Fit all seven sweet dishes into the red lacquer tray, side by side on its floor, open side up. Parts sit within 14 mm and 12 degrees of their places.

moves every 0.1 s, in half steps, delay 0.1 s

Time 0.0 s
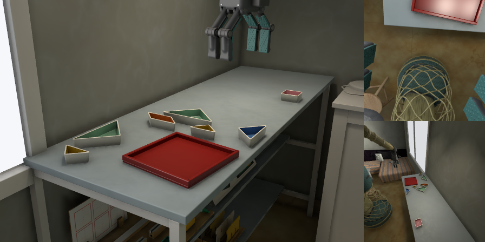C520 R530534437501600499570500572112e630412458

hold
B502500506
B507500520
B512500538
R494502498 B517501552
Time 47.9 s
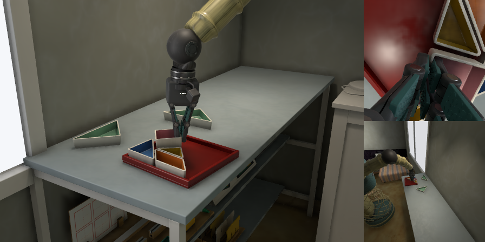C520 R500595485496600499401496489003e591464524

R500510500
R500510498
R500510498
R500510500
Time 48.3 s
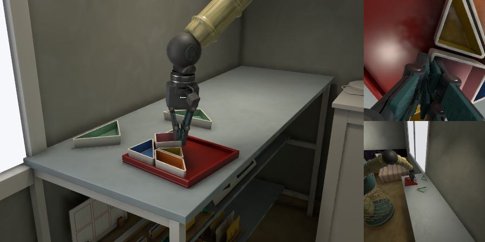C520 R500598485496600499401496489003e589465524

R500510500
R500512500
R500510500
R500506500
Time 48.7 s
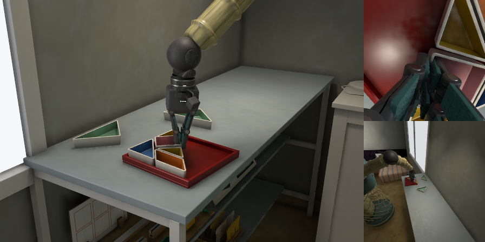C520 R500600485496600499401496489003e588466524

hold
hold
R500500500500500500510
R500500500500500500508
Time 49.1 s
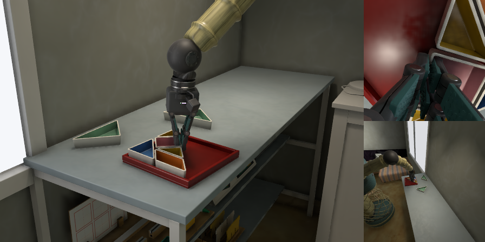C520 R500601485496600499401496489003e588467524

hold
hold
R500498498
R500484498
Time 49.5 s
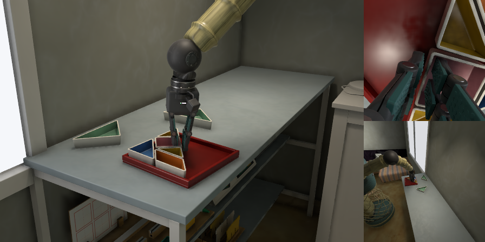C520 R500601485496600499401496489014e588467524

R500464500500500500506
R494440506500498500500e524480504
R481428511e524482506
R452444523500496500500e504500502
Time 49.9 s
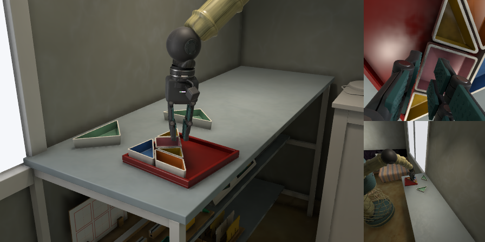C520 R500594486496600499401496489020e591464524

R425470537500494502500e480522501
R411492546500494502500e466540500
R408498550500494504500e460544495
R408500550502492504500e457546491
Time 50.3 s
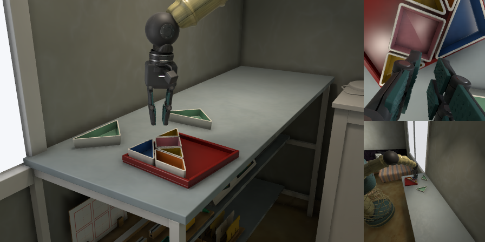C520 R483586494495600498401495485020e589467524

R408500550502492504500e455548489
R408502548502494504500e453550487
R413506546502494506500
R431520537502494504500
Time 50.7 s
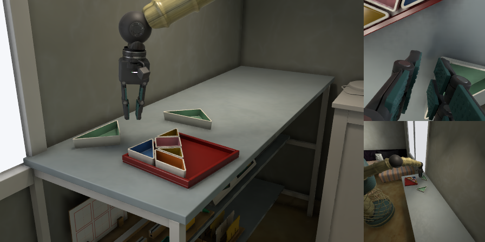C520 R464586505493600498402493480020e579478522

R452536525502496504500
R473536512
R490528505
R500514500
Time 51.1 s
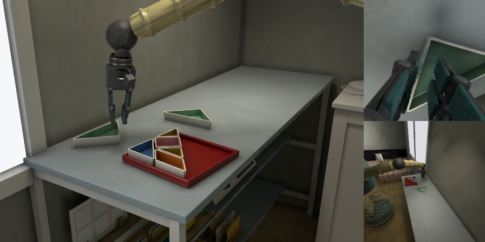C520 R455592510491600498403491477020e571487519

hold
R500500500
hold
R500502500
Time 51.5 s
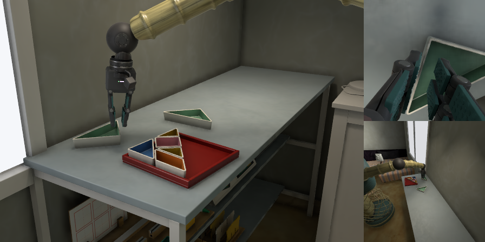C520 R455594510491600498403490477020e571488519

R500512500
R498524500
R498536500
R498540500
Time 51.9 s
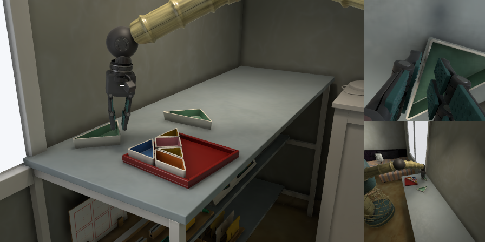C520 R455597510491600498403490477020e570489519

R500534498e496524504
R500522498
hold
R502502498
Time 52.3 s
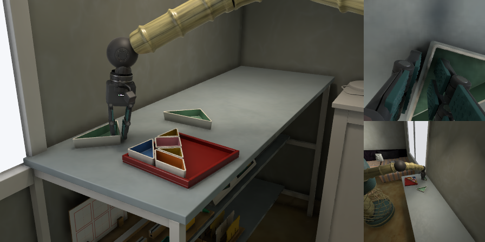C520 R455604510491600498403490477020e569494519

R502500498500500500480
hold
hold
hold
